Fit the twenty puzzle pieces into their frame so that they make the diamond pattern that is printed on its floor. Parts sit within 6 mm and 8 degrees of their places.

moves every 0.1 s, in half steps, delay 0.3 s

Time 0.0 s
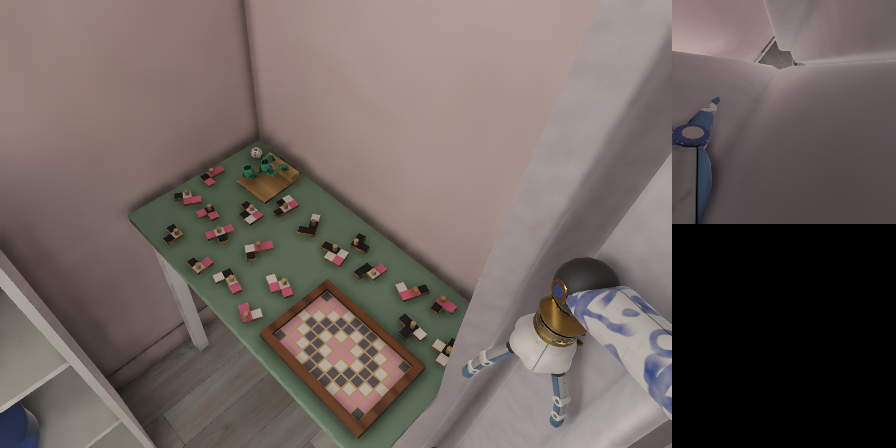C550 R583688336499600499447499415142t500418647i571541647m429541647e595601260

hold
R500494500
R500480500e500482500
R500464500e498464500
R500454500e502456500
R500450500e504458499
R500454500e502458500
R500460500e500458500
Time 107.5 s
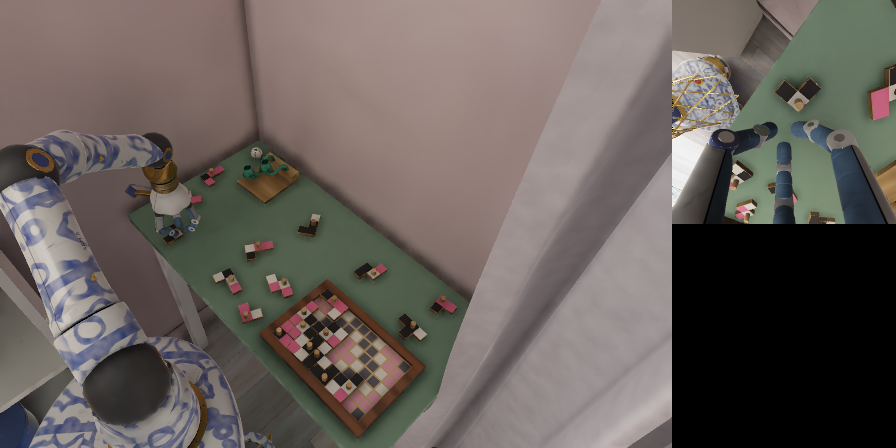C550 R413738451501600499559500581019t500483646i515509646m485509647e392632385

R496518503
R502514500
R502506500
hold
R500500500
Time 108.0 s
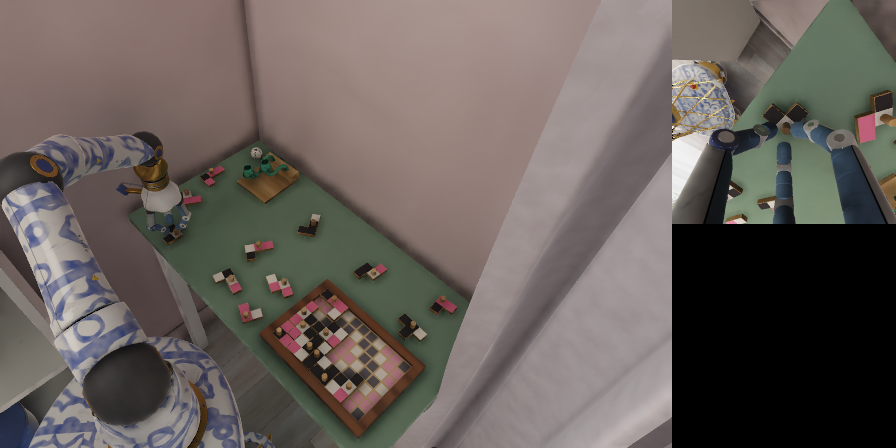C550 R408742455500600500558500582019t500483646i515509646m485509647e390638387

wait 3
R504500501
R509500504
R507506503
R502512500
R500516500
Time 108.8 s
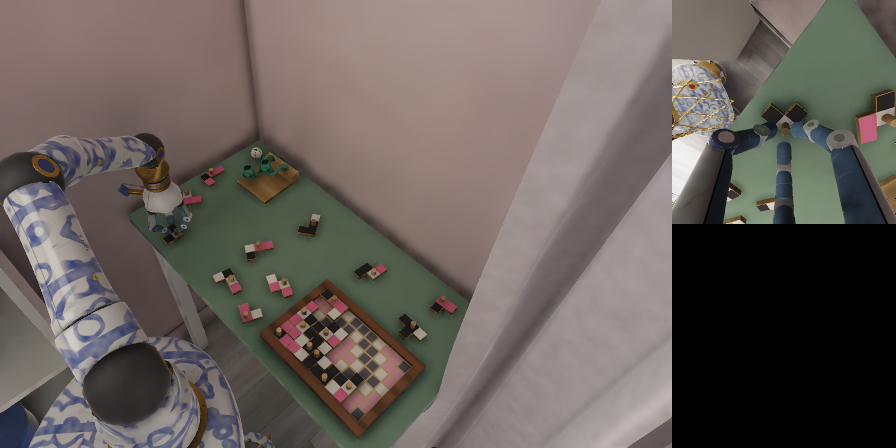C550 R408743455500600500558500582019t500483646i515509646m485509647e391638388

R502518500
R502516500
R500510500t500502500i498499500m502499500
Rt500504500i496498500m504498500
R500500500
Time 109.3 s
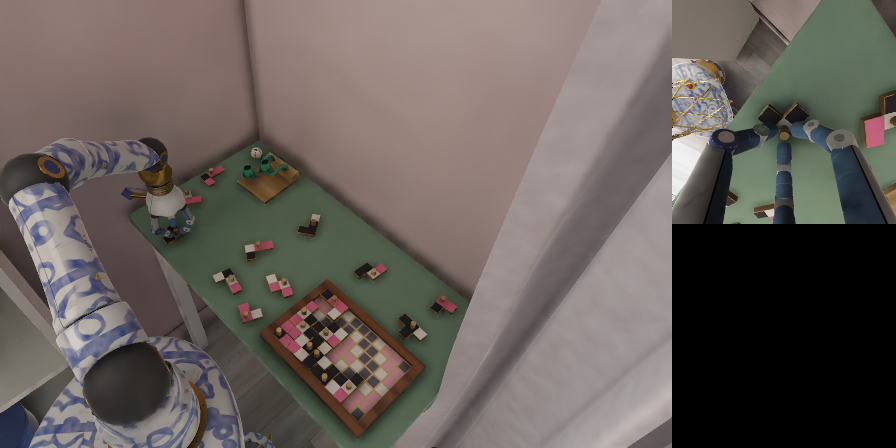C550 R409746455500600500558500582019t500483646i515509646m485509647e391640389

Rt500504500i496498500m504497500
Rt500504500i496498500m504497500
Rt500504500i496498500m504497500
Rt500501499i497498498m503498498
Rt500504497i493496496m507496495
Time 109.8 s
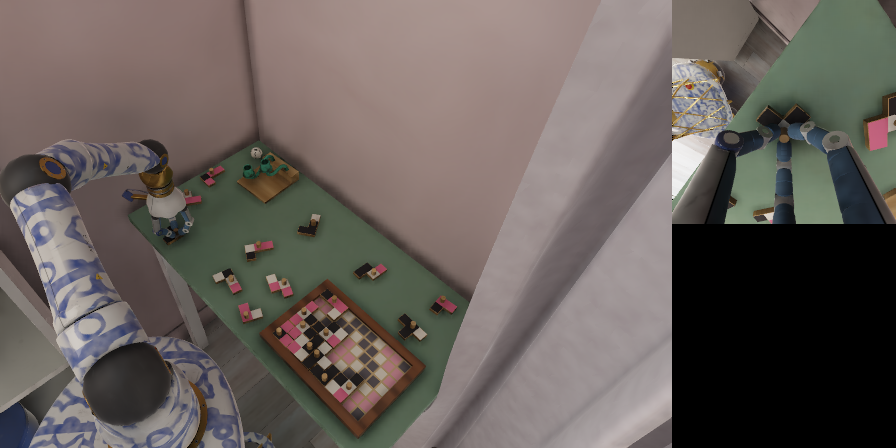C550 R409747455500600500558500582010t500487646i512507647m489506647e391641389

Rt500507495i490494493m511494492
Rm510495494
Rt500507497i491495495
R500494500
R502486500
R506472497500498500500m509495495
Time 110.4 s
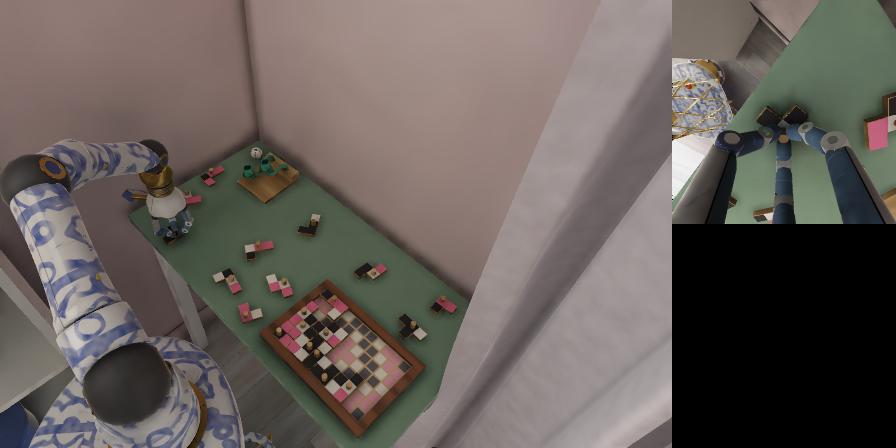C550 R409747455500600500558500582007t500488646i510506646m491505646e391641389

R513462493498494500500
R531452484498486500500
R553452471500478500500e517452484
R577470458500468500500
R596490448500460500500
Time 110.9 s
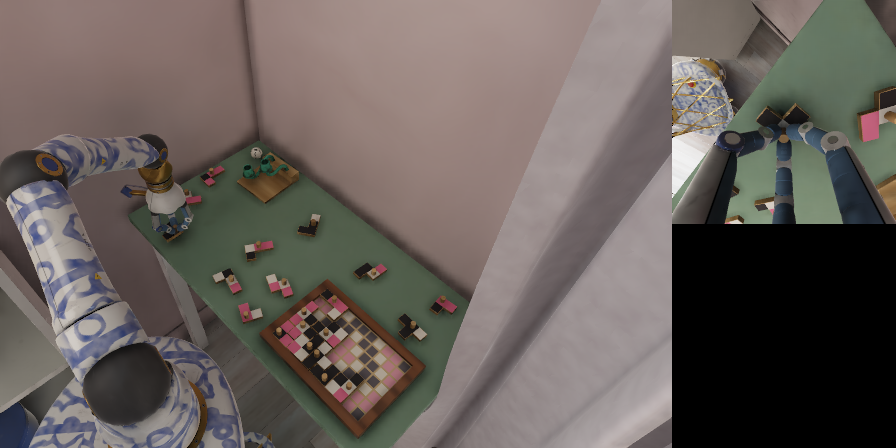C550 R410743455500600500557500582007t500488646i510506646m491506646e392637388

R605498445500456500500
R605498443500456498500
R605498443498456498500
R607500442498456498500e568472505
R607500442498454500500e570474503
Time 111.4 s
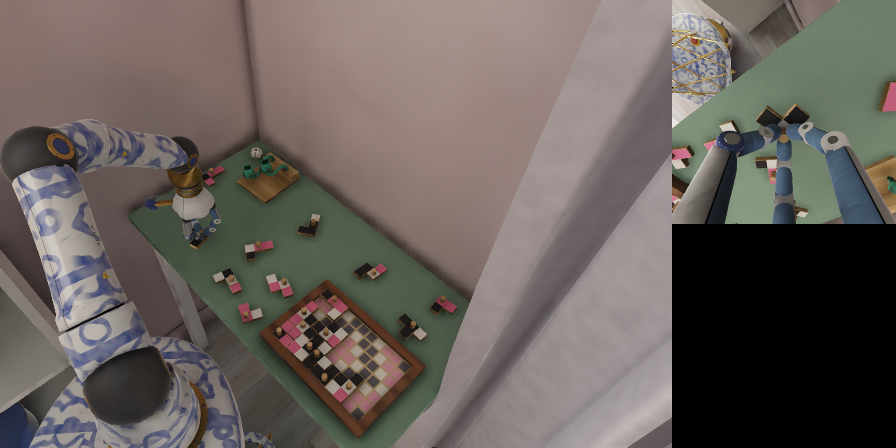C550 R432736443499600501528499596007t500488646i510506646m491506646e403623386

R603498443500456500500e573476500
R607498442500456498500
R607500444500456498500
R605500445498456500500
R605498443498456500500
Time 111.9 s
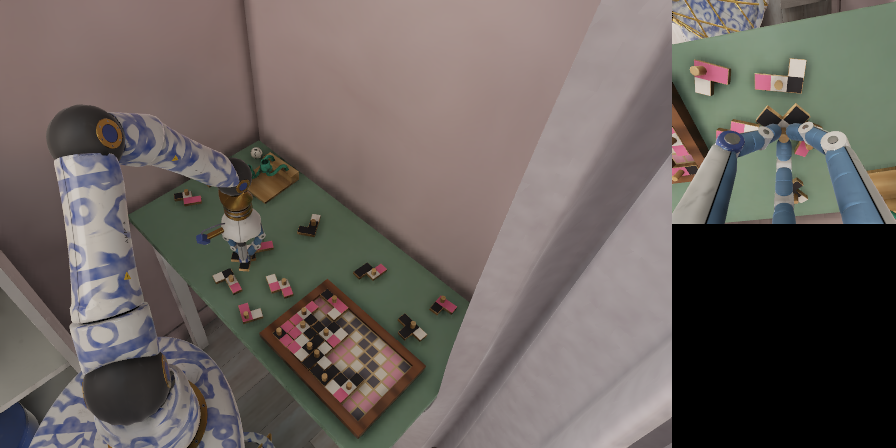C550 R461736427499600500486499599007t500488646i510506646m491506646e423614386

R606500440500454498500m508494496
R605500443500454498500e578498483
R605500443500456500500e578502481
R601500445500458500500e575504479
R588498452500462498500e565506479
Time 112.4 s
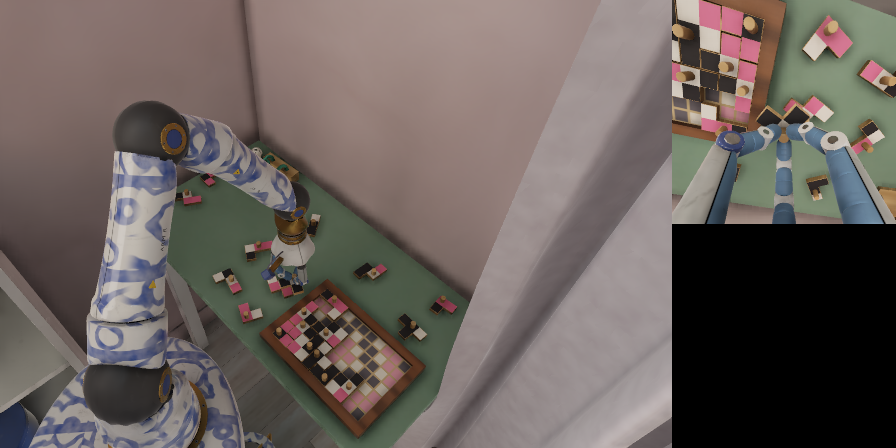C550 R490736412500600500447500585007t500488646i510506646m490505646e447610384

R568500462500470498500e549506482
R544508475500482500500e535510489
R528516486500488500500
R513524493
R504526497
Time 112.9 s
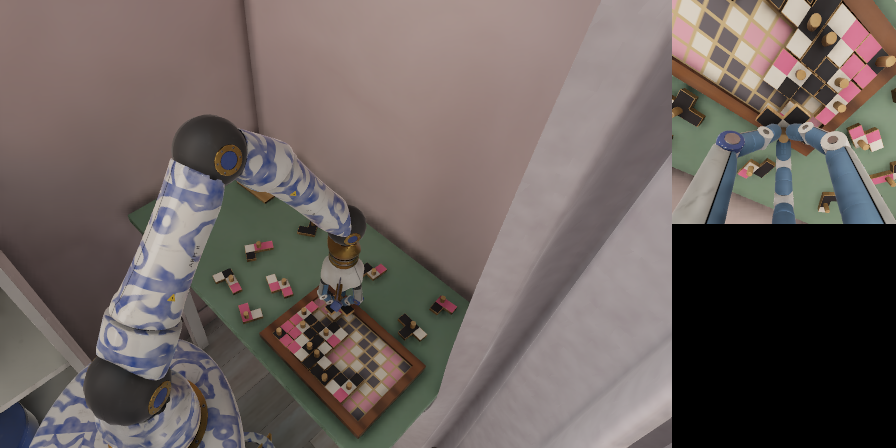C550 R514736398500600500420500560007t500488646i510506646m490505646e466612378

R500518500
R498508500
hold
hold
hold
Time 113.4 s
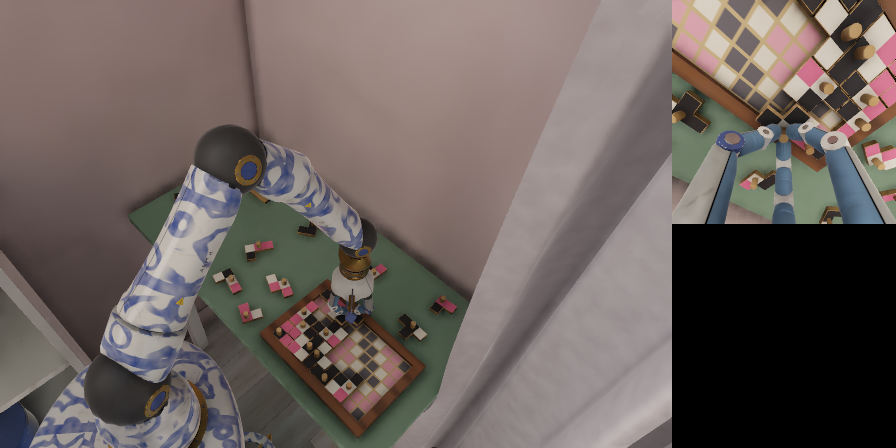C550 R518741396500600500417500556007t500488646i510506646m490505646e471616379

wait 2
R500500500
R502504502500502500500
R502508502
R500510500
R498510498
R498508500500498500500
R498508500
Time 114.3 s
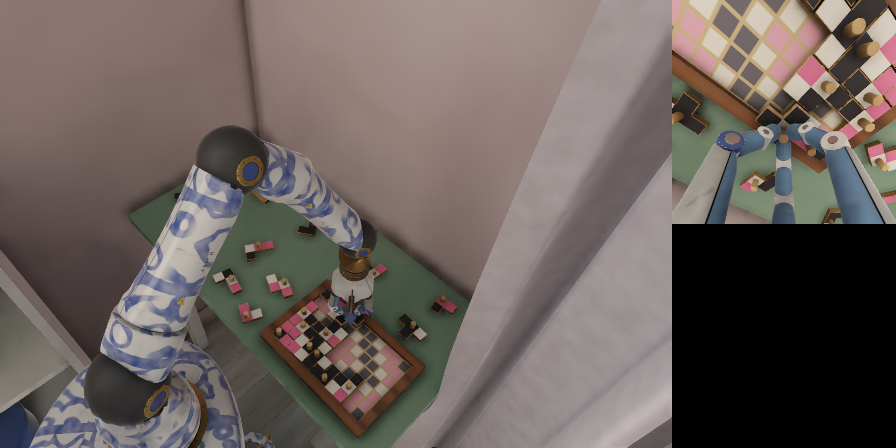C550 R518742397500600500418500557007t500488646i510506646m490505646e471616379

R500506500
R500504500i492494495m509495494
hold
hold
hold
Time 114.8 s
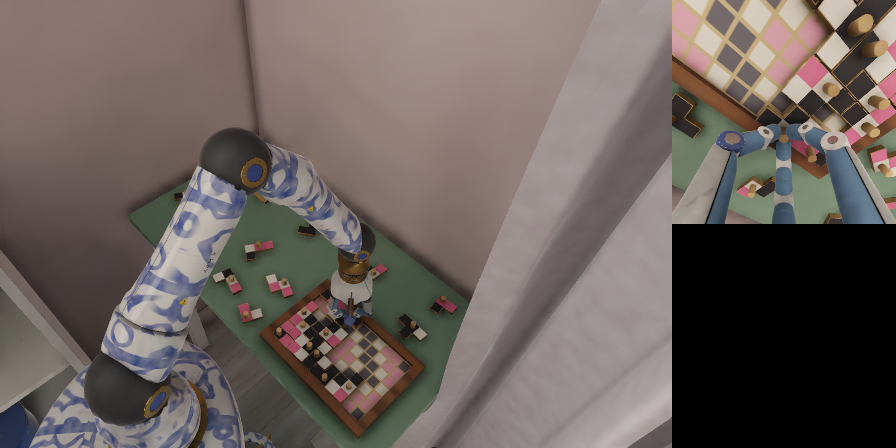C550 R518745397500600500417500556007t500488646i510506646m490505646e472618380

Rt500504498i496497498m504497498
Rt500499500i499500500m500500501
Ri501500500m499500500
Rt500498500i502501500m499501500
Rt500498499m498501499
Rt500498500i502501500
Rm498501500
Ri502501500m497502500
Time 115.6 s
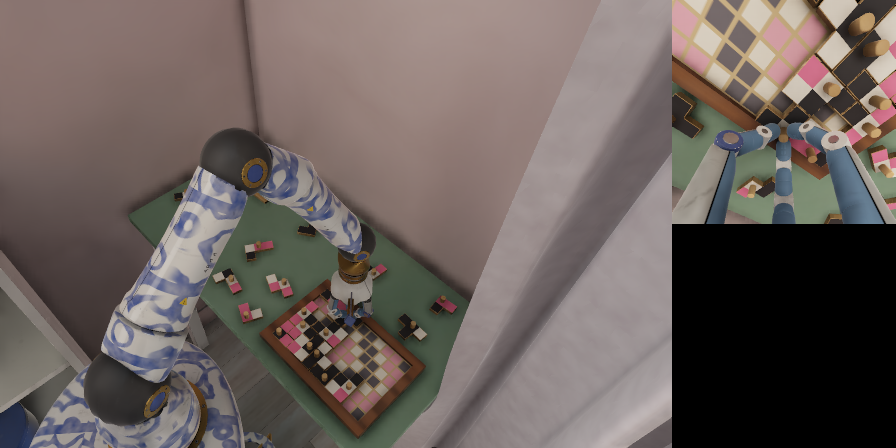C550 R518745397500600500417500556010t500486646i512506646m489506647e473618380

Rt500499500i502501500
Rt500499500i501501500
Ri501501500
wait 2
R500494500
R500488500
R500482500
R500480500
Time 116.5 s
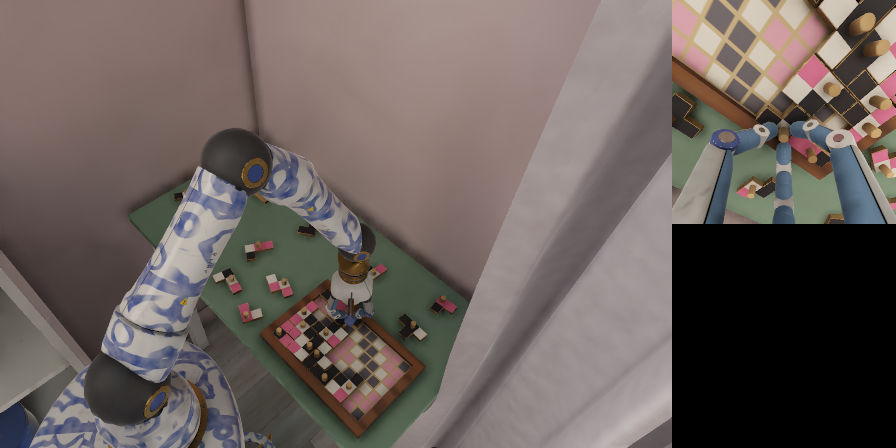C550 R518745397500600500417500556018t500483646i515508646m485508646e473618380

R504486499500504500500
R511492502500510500500
R524488506500524500500
R538482509500542500500
R557488511500560500500
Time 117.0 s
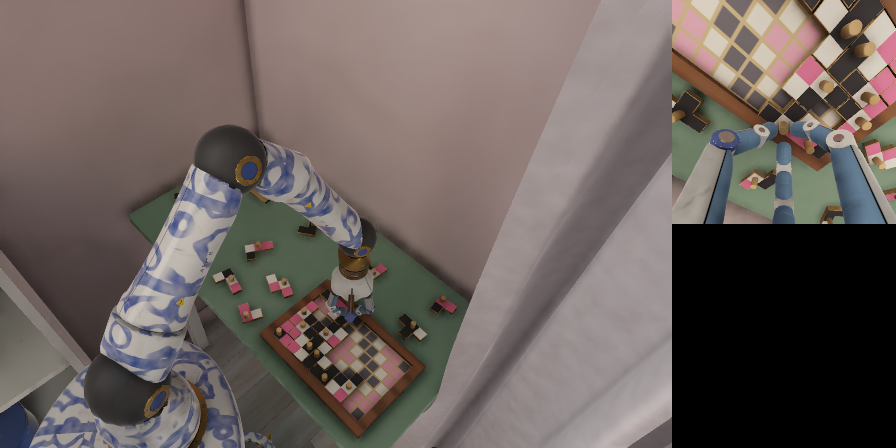C550 R518741397500600500418500557018t500483646i515508646m485508646e471615379

R572498514500574500500e516546529
R578502515500582500500
R579500517500582498500
R578500515500584498500
R576502516500584500500
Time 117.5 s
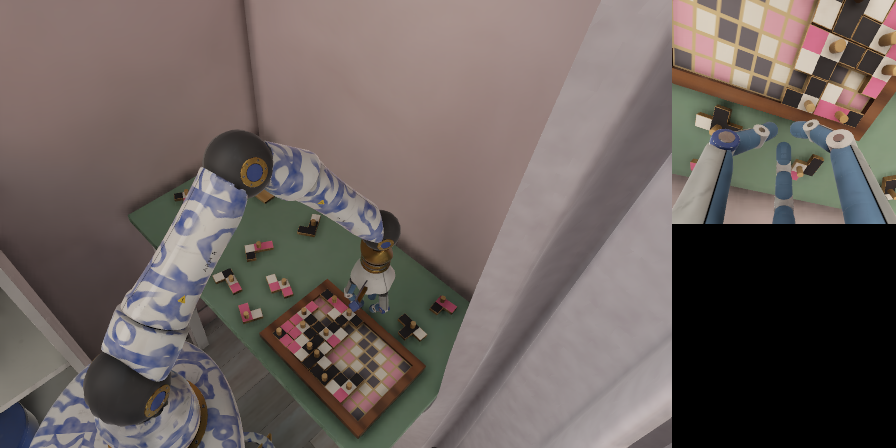C550 R529738399500600500445500583018t500483646i515508646m485508646e473622383

R578502515502584500500
R578500515502582498500
R576500516500582498500
R574502516500580500500
R565502512502568500500
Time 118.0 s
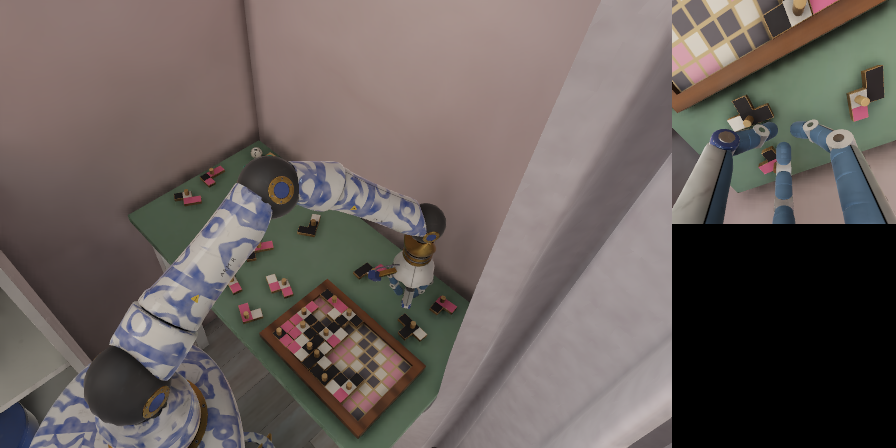C550 R552738404499600499527501596018t500483646i515508646m485508646e483638387

R553500510502554498500
R536504507502538498500
R521512504502522500500
R509518502502510500500
R502520500
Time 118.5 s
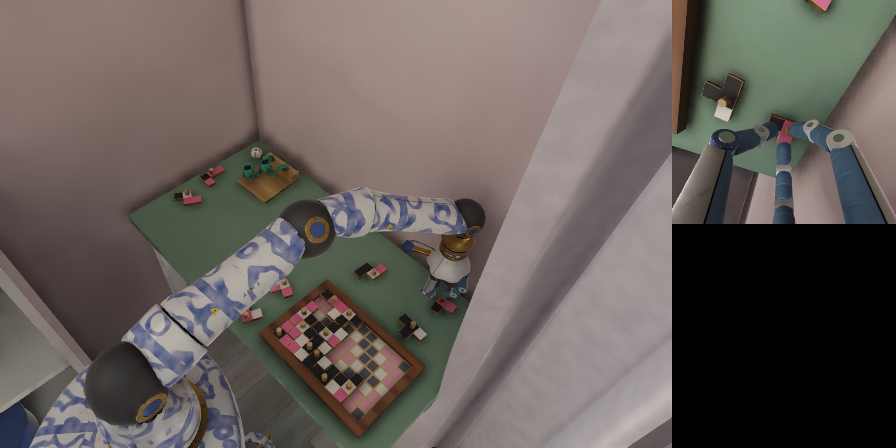C550 R571738408499600499581501559018t500483646i515508646m485508646e497656381

R500514500
hold
hold
hold
R500500500
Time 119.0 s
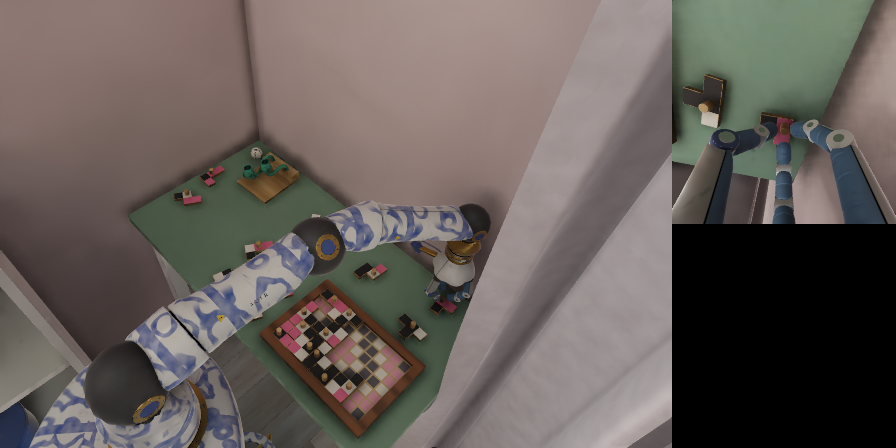C550 R573742408500600500587501549018t500483646i515508646m485508646e500662379

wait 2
R502504500
R506510497
R506516497
R502520498
R500518498
R500510500t500502500i498499500m501499500
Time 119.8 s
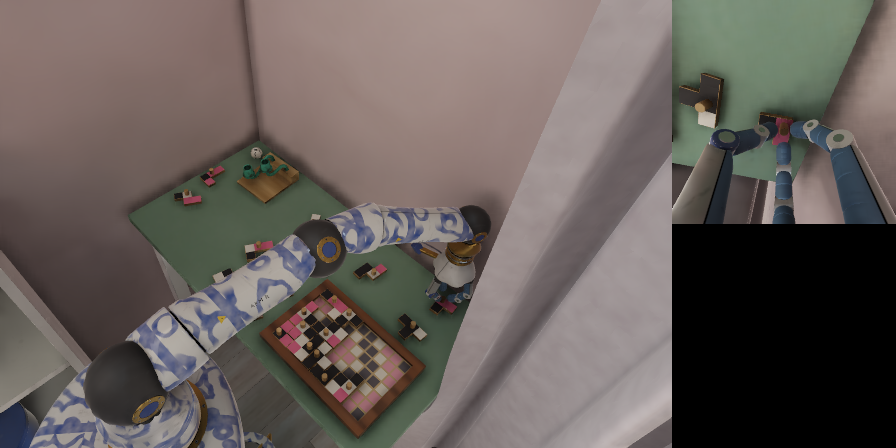C550 R574744408500600500587500550018t500483646i515508646m485508646e501663378

Rt500504500i496498500m503498500
hold
Rt500504500i496498500m504498500
Rt500504500i496498500m504498500
Rt500504500i496498500
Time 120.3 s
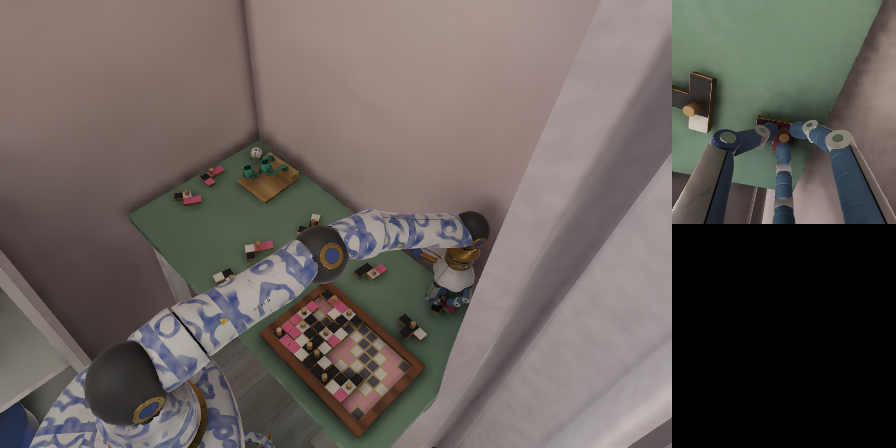C550 R574747408500600500587500550015t500485646i514508646m486508646e501666378

Rt500501499i497498498m502499499
Rt500504497i493496495m506497496
Rt500507495i490494493m510494493
Rm510495494
Rt500507497i491495495m509495495
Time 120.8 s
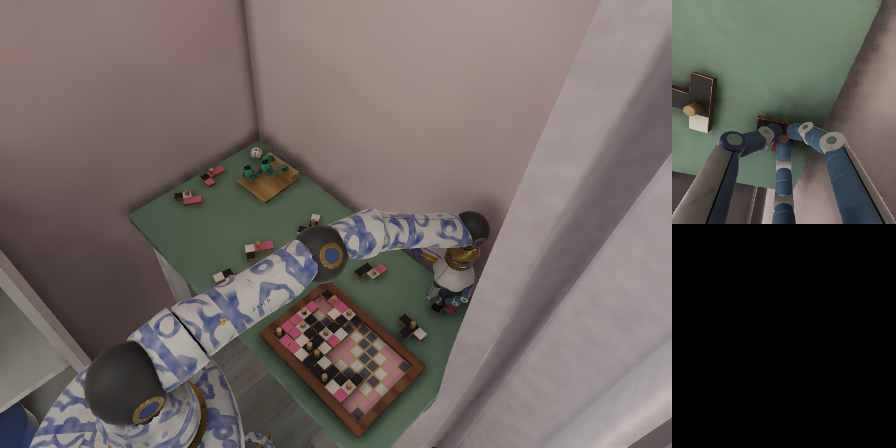C550 R574747408500600500587500550009t500488647i511506647m489506647e501666378

R500494500
R500486500
R495472495500498500500
R489462488500492500500e477456519
R477454474500482500500e463438530
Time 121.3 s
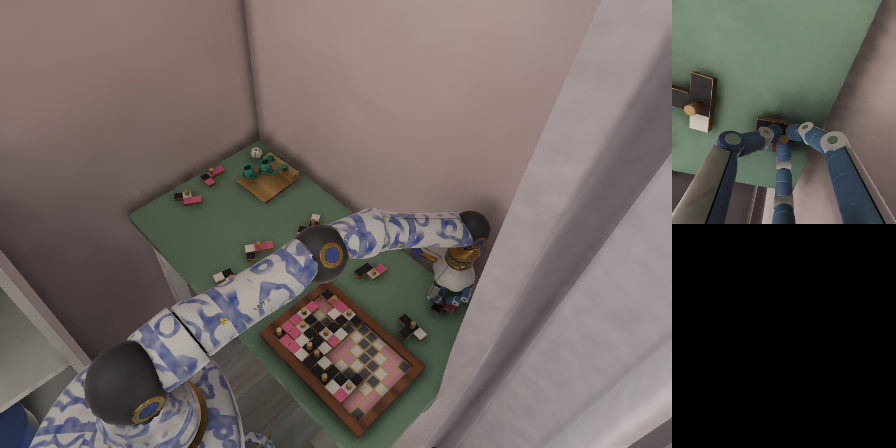C550 R574746408500600500587500550007t500489646i510505646m489506646e501666378

R463454458500470500500e450416528
R443468438500456498500
R427488419498444498500
R417498412498438500500
R417498412496438503500
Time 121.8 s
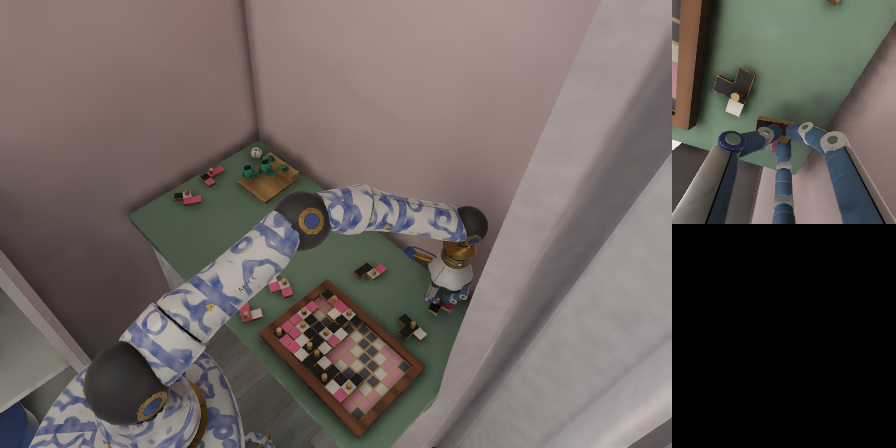C550 R569737402500600501580499561007t500489646i510505646m489506646e494651383

R419498410496438501500
R417498410498436500500
R417498412498436502500
R421498412498438502500e486440450
R421500412498440500500e487444445
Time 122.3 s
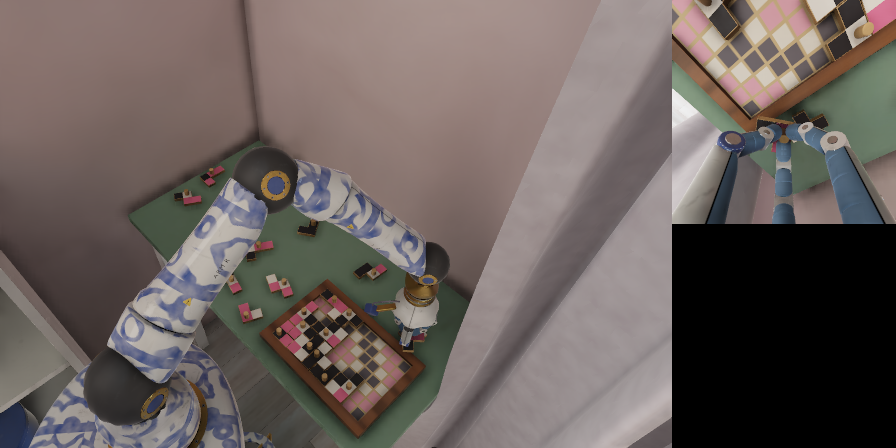C550 R549736379501600501536499593007t500489646i510505646m489506646e482626380

R422500413498440500500
R432498426498448502500
R448500443498460502500
R466508462498472500500
R479516476498484500500
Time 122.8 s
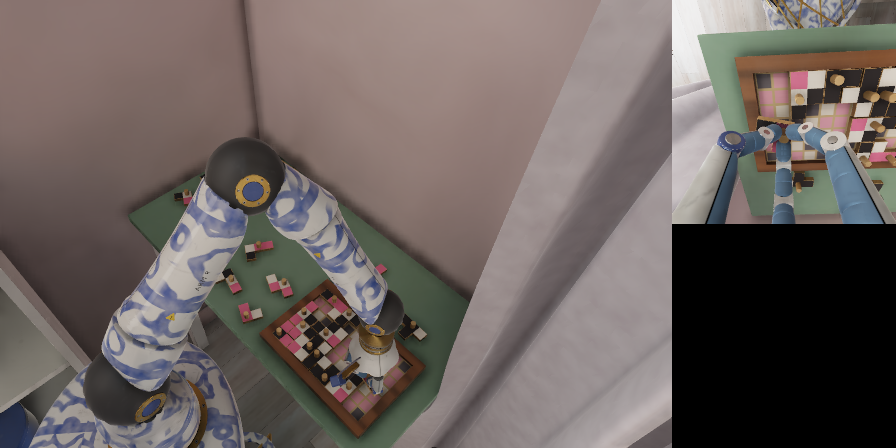C550 R525736353501600501474499597007t500489646i510505646m489506646e479608364

R492524489498494502500
R498528498
R500520500
hold
R500500500
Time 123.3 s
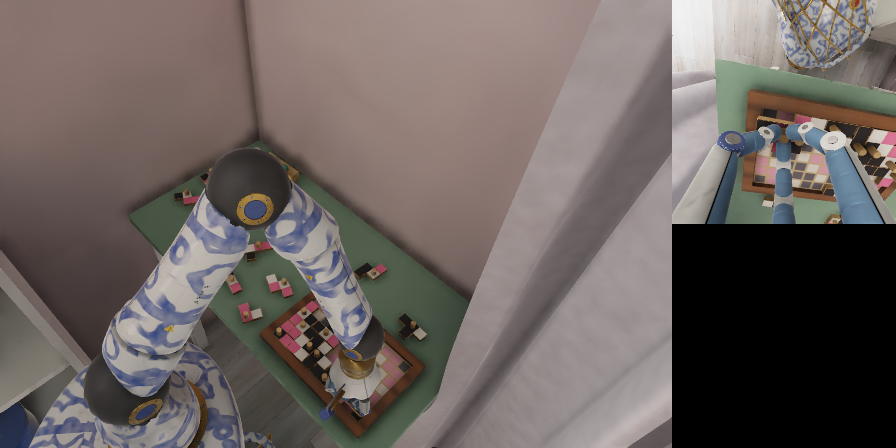C550 R518740346500600500457500590007t500489646i510505646m489506646e481605356

hold
R500500500
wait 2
R500502500
R498504500
R498508500
R498512500
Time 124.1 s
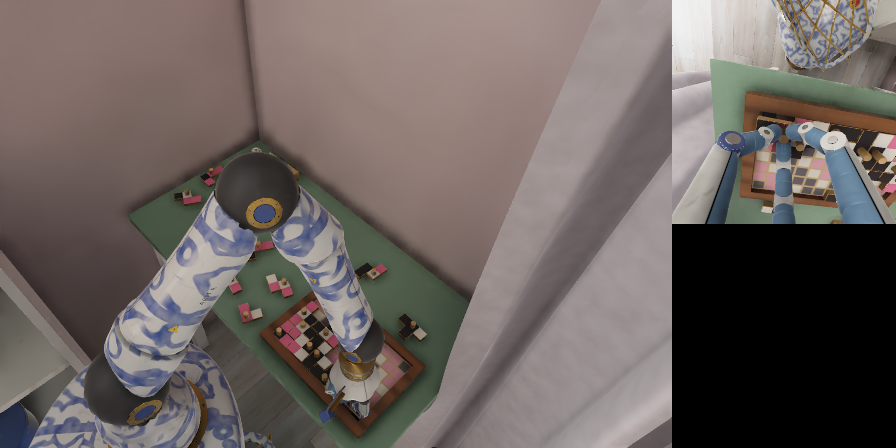C550 R518741346500600500457500590007t500489646i510505646m489506646e483606356

R498512498
R495508495500498498500
R497506494
R500506500
hold
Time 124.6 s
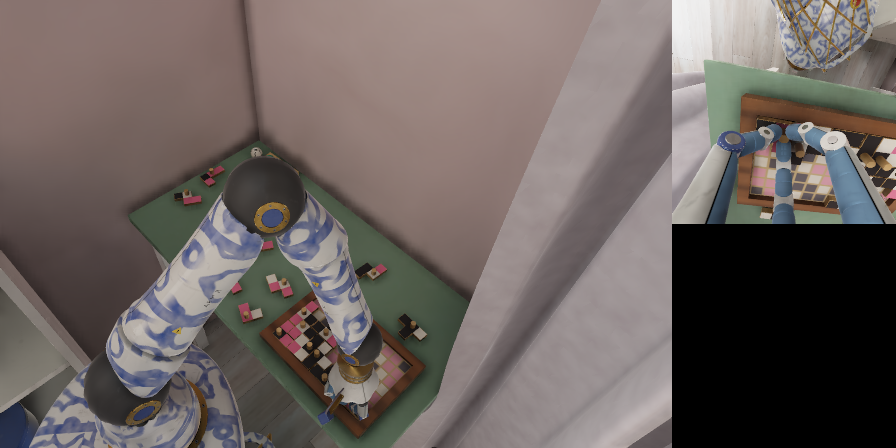C550 R517744346500600500457500590007t500489646i510505646m489506646e485608356

hold
Rt500505497i494497497m506496497
Rt500502499i498499499m502499499
Rt500499500i501500500m499500500
Rt500499500i501501500m499501500
Rt500498500i502501500m499501500
Rt500497500i502501500m498501500
hold
Rt500498500i502501500
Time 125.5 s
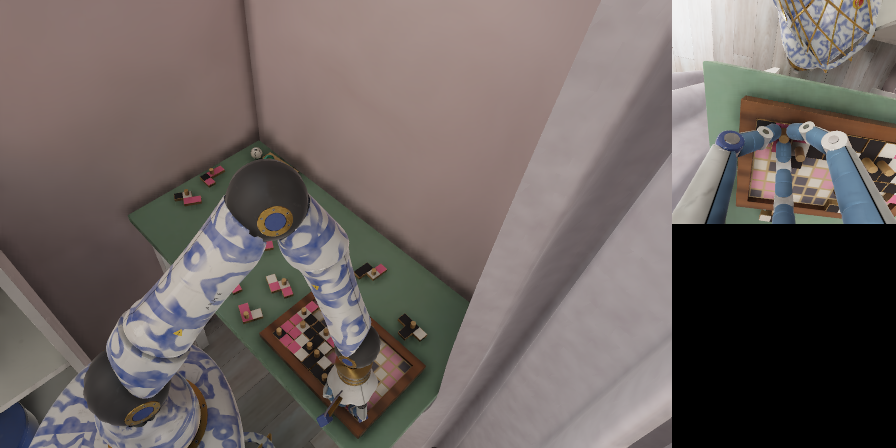C550 R517745345500600500457501590010t500487646i512506646m488506646e486608355

Rt500498500m499501500
Ri502501500
hold
Rm499501501
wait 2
R500496500
R500490500t500500501
R498482500
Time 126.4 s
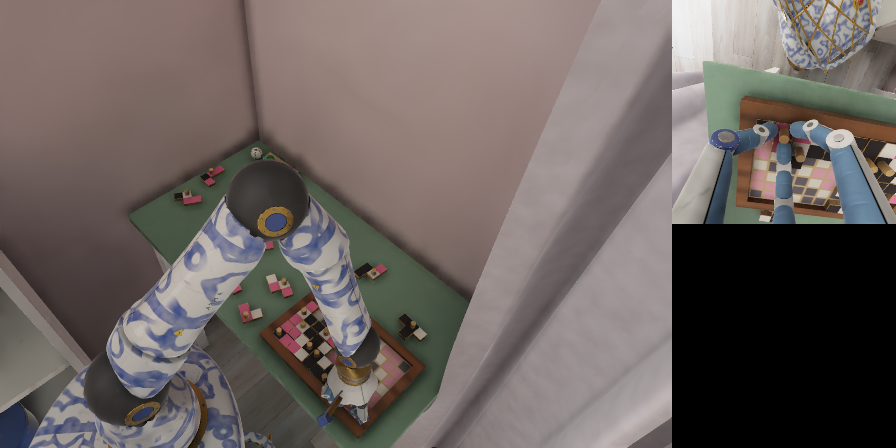C550 R517745345500600500457501590018t500483646i515508646m485509647e486608355

R498478500
R494484503500504502500
R488490511500510502500
R473488528500522500500
R454482546500536500500
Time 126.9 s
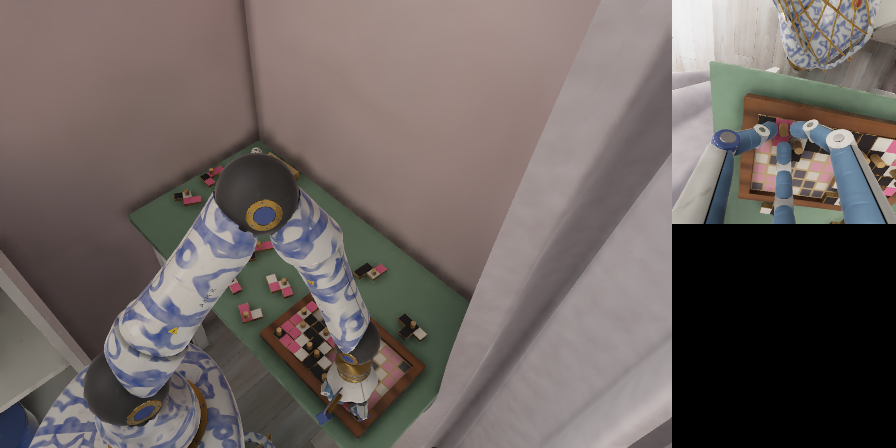C550 R517741345500600500457500590018t500483647i515508646m485509647e483606355

R432486566500552500500
R414494582500564500500e420490559
R407500586500570500500e412496560
R405500586500574500500
R405500586500572500500
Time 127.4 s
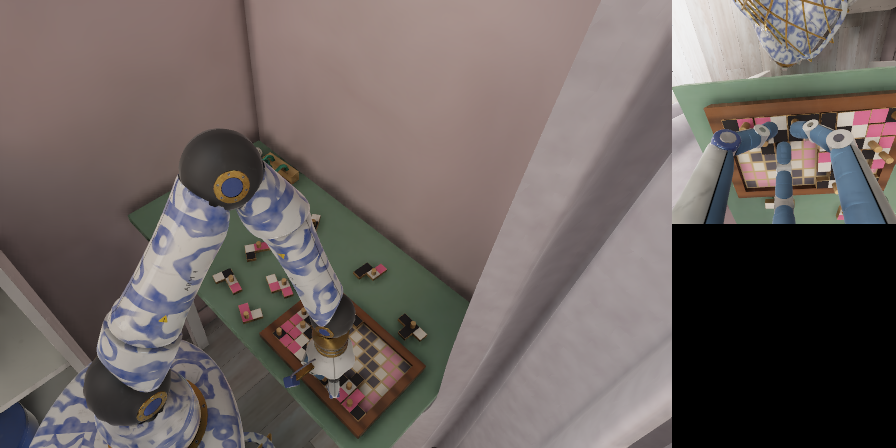C550 R507738355500600500483500599018t500483647i515508646m485509647e473602361

R403500586500572502500
R401500585502574502500
R402500581502570500500
R416498570502560500500
R434500556502548502500
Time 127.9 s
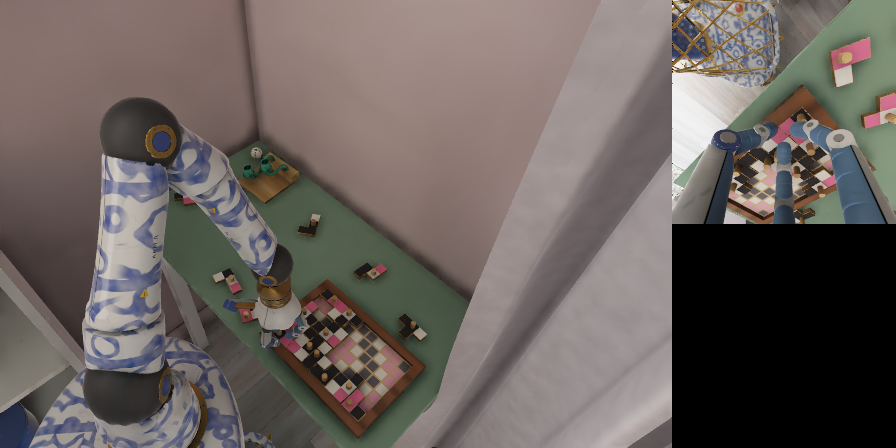C550 R478738380500600499554501584018t500483647i515508646m485509647e446603375

R456506537500534502500
R474512521500520502500e472516512
R486516511
R496518503
R502512500
